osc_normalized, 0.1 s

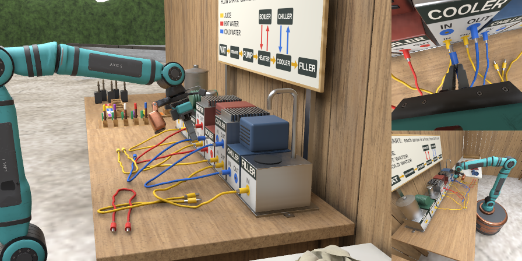R 643 -10 143, 29 -22 -93, -9 -98 20, 7. Base. Camera 180 -1420 536, 31 92 -24, 95 -32 -1

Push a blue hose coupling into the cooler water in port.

[0.015, 0.000, -0.003, 0.000, 0.000, 0.000, 1.00, 0.000, 0.000, 0.000]
